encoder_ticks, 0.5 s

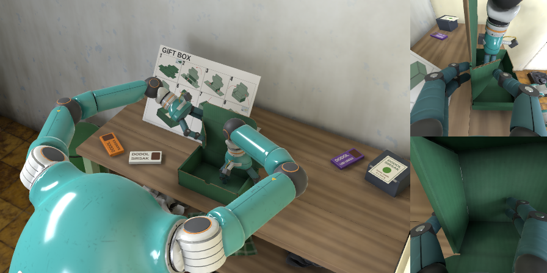R joints 104 41 -80 81 81 -85 -26, 569 -90 786, 6 -11 -99, 1 99 -11, 100, tips 0 -59 146, 12 57 147, -12 58 147. L joints 86 58 -56 74 139 -60 15, 604 67 919, 0 -90 -44, -100 0 -1, 40, tips 0 34 145, 12 -23 147, -12 -23 147. Torso joints 395. Base. Camera -532 -623 2032, 65 40 -65, 52 -85 0
3232,2518,1142,2974,2972,1084,1752,100,0,-59,146,12,57,147,-12,58,147,3031,2704,1409,2892,3629,1371,2219,40,0,34,145,12,-23,147,-12,-23,147,395,0,0,2048

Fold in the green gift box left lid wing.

3232,2504,1131,2964,2962,1080,1761,106,0,-59,146,12,69,146,-12,58,147,3024,2680,1423,2861,3642,1366,2197,32,0,35,146,12,-14,147,-12,-14,147,395,0,0,2048
